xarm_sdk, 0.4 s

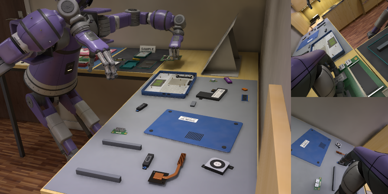R 514 -215 220, 0 0 -100, 100 0 0, 96, tips 15 -12 123, 21 106 124, 4 106 125, -13 107 122. L 321 512 49, 0 0 -100, -33 95 0, 7, tips 19 -31 107, 18 -61 108, 6 -45 63, -10 -44 55. Base. Camera 1210 -835 514, -59 71 -39, 78 62 -5
right.set_servo_cartesian([513.7, -215.4, 219.5, 180.0, 0.0, 90.0])
right.set_gripper_position(850)
right.move_thumb(14.9, -12.0, 123.1)
right.move_index(21.1, 105.6, 124.2)
right.move_middle(3.9, 106.3, 125.3)
right.move_ring(-12.6, 106.7, 121.6)
left.set_servo_cartesian([321.1, 511.9, 48.5, 179.7, -0.1, -160.9])
left.set_gripper_position(60)
left.move_thumb(18.9, -31.2, 107.2)
left.move_index(18.0, -61.3, 108.3)
left.move_middle(6.3, -44.6, 63.1)
left.move_ring(-9.9, -43.6, 55.3)
base.move(0.0, 0.0, 0.0)

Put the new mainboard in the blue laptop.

right.set_servo_cartesian([513.8, -215.4, 219.5, 180.0, 0.0, 90.0])
left.set_servo_cartesian([321.1, 511.9, 48.6, 179.7, -0.2, -160.9])
left.set_gripper_position(0)
left.move_thumb(19.9, -54.8, 92.0)
left.move_index(23.0, -38.8, 92.3)
left.move_middle(6.3, -44.7, 63.1)
left.move_ring(-9.9, -43.7, 55.2)
base.move(4.0, -6.6, 0.1)
